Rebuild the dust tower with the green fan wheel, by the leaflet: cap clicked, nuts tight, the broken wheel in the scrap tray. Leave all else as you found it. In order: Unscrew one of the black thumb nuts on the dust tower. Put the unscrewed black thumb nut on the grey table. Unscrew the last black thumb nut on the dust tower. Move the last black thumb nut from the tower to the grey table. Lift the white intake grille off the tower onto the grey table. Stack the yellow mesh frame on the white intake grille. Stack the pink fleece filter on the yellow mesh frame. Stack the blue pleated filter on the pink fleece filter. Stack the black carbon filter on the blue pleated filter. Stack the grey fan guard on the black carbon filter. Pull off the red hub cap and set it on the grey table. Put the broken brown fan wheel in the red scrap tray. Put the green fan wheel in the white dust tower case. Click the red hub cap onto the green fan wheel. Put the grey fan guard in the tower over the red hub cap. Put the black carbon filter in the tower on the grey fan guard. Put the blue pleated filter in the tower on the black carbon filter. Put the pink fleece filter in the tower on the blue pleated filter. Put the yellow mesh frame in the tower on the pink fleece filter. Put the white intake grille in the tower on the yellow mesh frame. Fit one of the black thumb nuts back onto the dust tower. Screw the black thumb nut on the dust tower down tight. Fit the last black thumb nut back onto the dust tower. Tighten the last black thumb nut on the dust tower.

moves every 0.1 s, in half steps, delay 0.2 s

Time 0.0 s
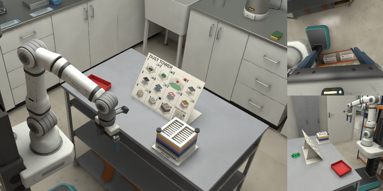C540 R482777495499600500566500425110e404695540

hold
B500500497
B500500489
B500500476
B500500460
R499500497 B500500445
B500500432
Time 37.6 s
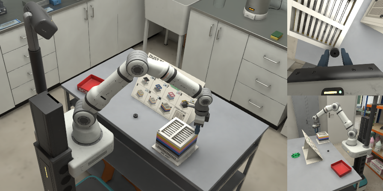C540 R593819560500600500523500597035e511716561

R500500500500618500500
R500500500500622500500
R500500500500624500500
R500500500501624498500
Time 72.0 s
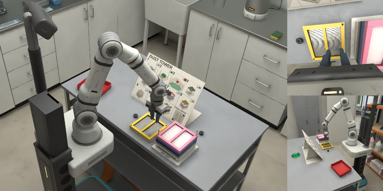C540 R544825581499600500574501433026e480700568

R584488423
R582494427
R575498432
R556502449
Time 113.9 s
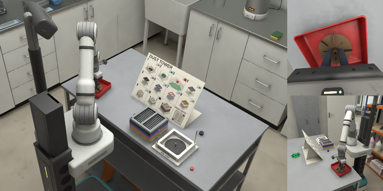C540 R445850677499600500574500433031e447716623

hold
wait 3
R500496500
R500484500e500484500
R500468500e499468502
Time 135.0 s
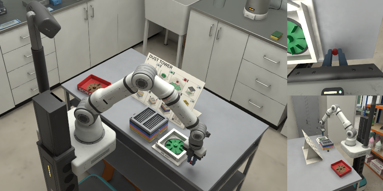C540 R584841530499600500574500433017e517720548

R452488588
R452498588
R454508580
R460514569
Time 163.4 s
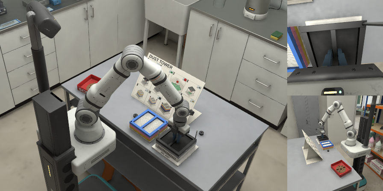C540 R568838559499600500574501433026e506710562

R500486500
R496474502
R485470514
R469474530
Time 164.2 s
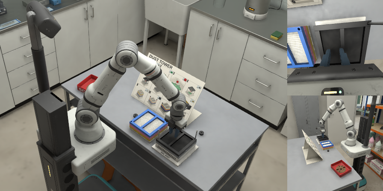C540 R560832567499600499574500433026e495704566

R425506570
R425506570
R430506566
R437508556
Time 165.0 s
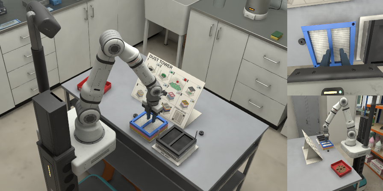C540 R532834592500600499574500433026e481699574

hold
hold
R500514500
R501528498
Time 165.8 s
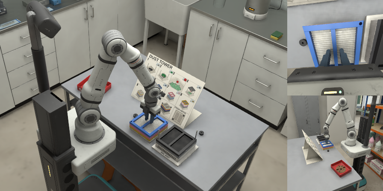C540 R531840593499600499574500433026e486702576

hold
R500500500500500500482
hold
hold
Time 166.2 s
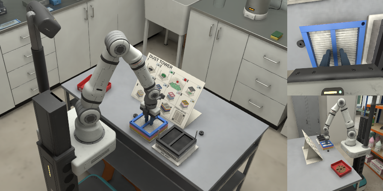C540 R531841593499600500574500433026e487702577

hold
hold
hold
R500498500500500500496
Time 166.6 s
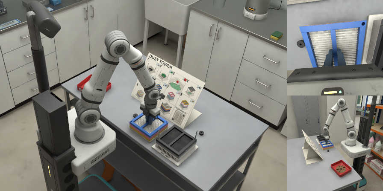C540 R531841593499600499574500433012e487702577

R500494500
R500488500
R500468500
R501444498
R506422494
R511408488
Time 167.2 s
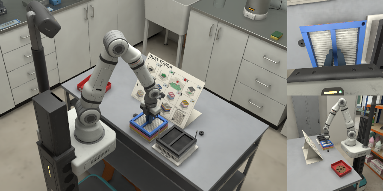C540 R531835593499600499574500433011e481700575

R522404478
R532410468
R549428455
R563448444
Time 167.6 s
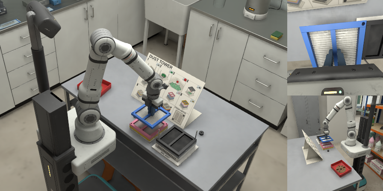C540 R535818589499600500574500433011e468696569

R570472434
R574494432
R577508431
R577516431
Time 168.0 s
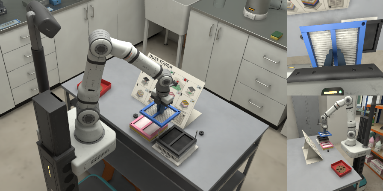C540 R548808577499600500574501433011e474697567

R570520434
R561520443
R544520460
R525518477
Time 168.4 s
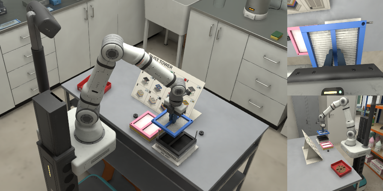C540 R564812562499600500574501433011e488701563

R509510492
hold
hold
hold
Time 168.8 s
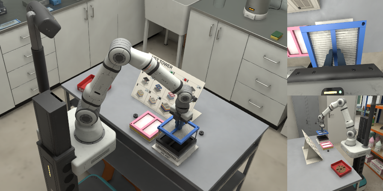C540 R568815559499600500574500433011e492703562

hold
R500500500
R500504500
R500508500
R500508500
R500508500
R500510500
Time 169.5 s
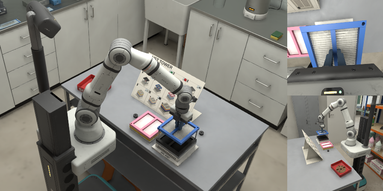C540 R568816559499600500574500433011e492703562

R500510500
R500508500
R500508500
R500508500
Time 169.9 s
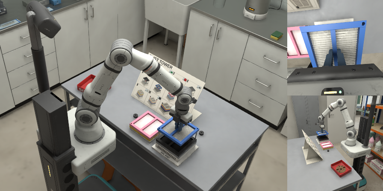C540 R568818559499600500574500433011e493704562

R500510500
R500508500
R500506500
hold
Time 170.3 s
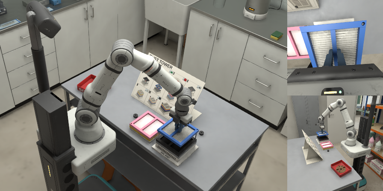C540 R568820559499600500574501433011e495704562

hold
hold
R500512500
R500528500
R500548500
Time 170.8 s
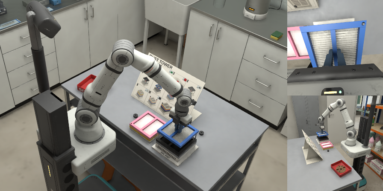C540 R568821559499600500574500433011e495705562

R500556500
R500550500
R500536500498500499515
R500520500
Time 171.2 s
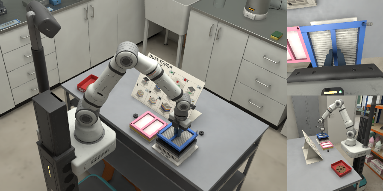C540 R568832559499600500574501433011e502708562

R500506500500500500500
hold
R498496499
R500486500
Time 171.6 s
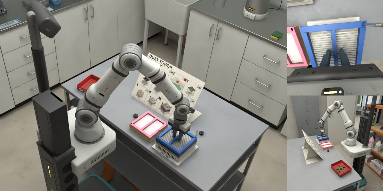C540 R568834559499600499574500433026e503709562

R496474502
R484464516
R466462531
R445474551
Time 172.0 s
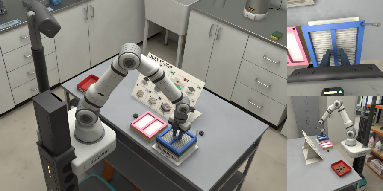C540 R567831560499600499574500433026e499707563

R428492565
R420506574
R420512574
R421516572
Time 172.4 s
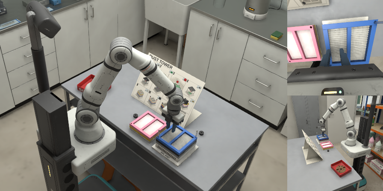C540 R555827571499600499574500433026e488702567

R424522572
R429530567
R439536557
R460534537
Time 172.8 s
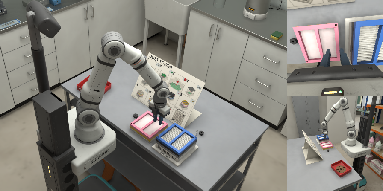C540 R538831586500600499574499433026e482700573

R481530517
R494518506
R499506502
hold
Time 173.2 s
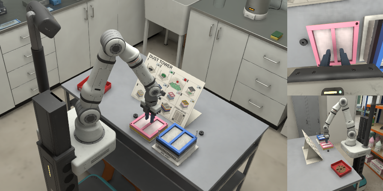C540 R531838593499600499574500433026e484701576

hold
R503514499
R503528499
R500534500
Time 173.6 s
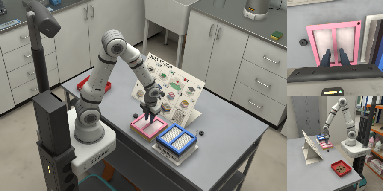C540 R531839593499600499574500433026e485701576

R500530500501500498500
R498520499
hold
hold
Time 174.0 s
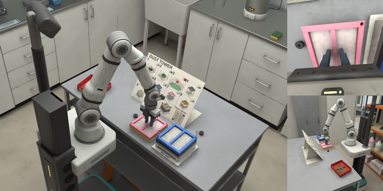C540 R531845593500600499574500433026e491704578

R500498500500500500482
hold
hold
hold
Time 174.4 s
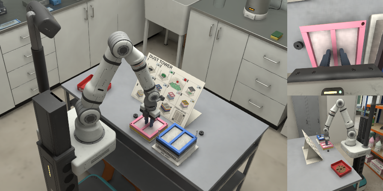C540 R531845593500600500574500433014e491704578

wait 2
R500500500500500500496
R500496500
R500488500
R504464500
R513440498
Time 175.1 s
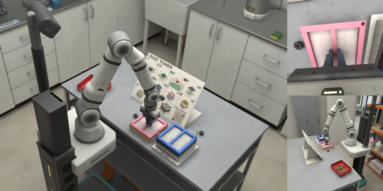C540 R531844593500600499574500433011e490703578

R533420491
R554412487
R574418480
R586430471
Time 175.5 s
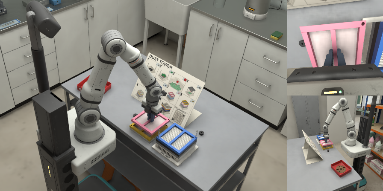C540 R536831592500600500574500433011e480699573

R589444457
R585452441
R574460425
R561468410
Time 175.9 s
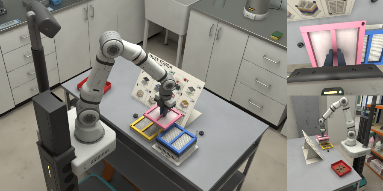C540 R556816583499600500574500433011e484700570

R546482404
R534496409
R519510435
R511518465
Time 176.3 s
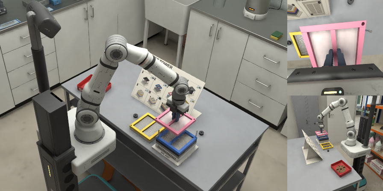C540 R566812564499600500574501433011e489702564

R503516488
hold
hold
hold
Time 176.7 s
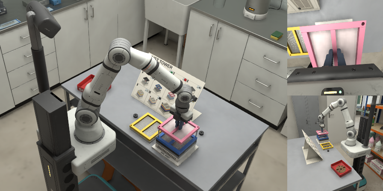C540 R568815559500600500574500433011e491703562

hold
R500502500
R500504500
R500508500
R500508500
